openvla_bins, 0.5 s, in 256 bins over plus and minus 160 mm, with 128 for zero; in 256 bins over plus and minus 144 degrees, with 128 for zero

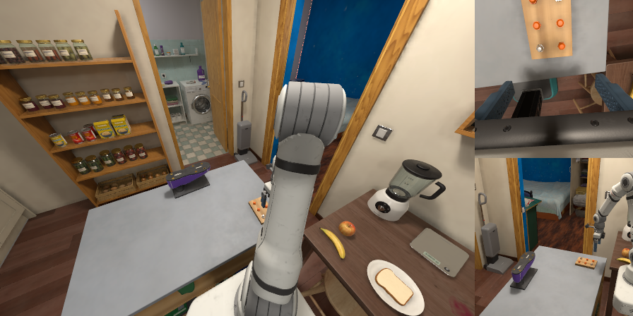R 175 203 753, 0 80 60, 91 -25 32, 110. Base. Camera 791, 0 -79 -61

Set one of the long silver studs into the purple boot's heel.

123 144 140 128 128 128 255 128 128 128
